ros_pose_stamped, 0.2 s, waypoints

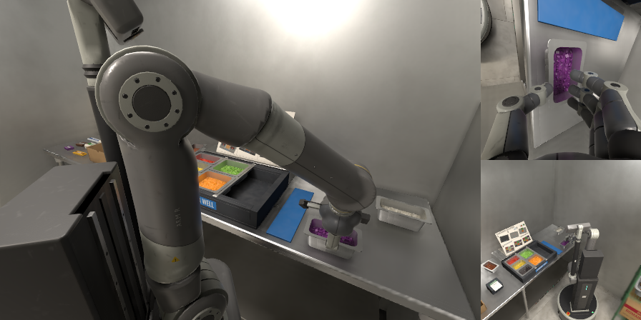R 489 137 116, 34 41 -84, 55 64 54, 28, tips 0 -27 176, 30 25 178, 0 25 178, -30 25 178. Base. Camera 88 -297 572, 21 89 -40, 97 -23 1
pose: {position: {x: 0.4890, y: 0.1371, z: 0.1164}, orientation: {x: 0.330, y: 0.902, z: 0.263, w: 0.095}}
gripper: {position: 0.0282}
thumb: {thumb_x: 0.0000, thumb_y: -0.0269, thumb_z: 0.1757}
index: {index_x: 0.0303, index_y: 0.0247, index_z: 0.1776}
middle: {middle_x: 0.0000, middle_y: 0.0246, middle_z: 0.1778}
ring: {ring_x: -0.0303, ring_y: 0.0252, ring_z: 0.1780}
base: {forward: 0.0000, left: 0.0000, turn_left: 0.000}

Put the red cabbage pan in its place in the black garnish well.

pose: {position: {x: 0.4891, y: 0.1372, z: 0.1053}, orientation: {x: 0.331, y: 0.901, z: 0.265, w: 0.097}}
thumb: {thumb_x: 0.0000, thumb_y: -0.0270, thumb_z: 0.1757}
index: {index_x: 0.0303, index_y: 0.0247, index_z: 0.1775}
middle: {middle_x: 0.0000, middle_y: 0.0247, middle_z: 0.1778}
ring: {ring_x: -0.0303, ring_y: 0.0247, ring_z: 0.1779}
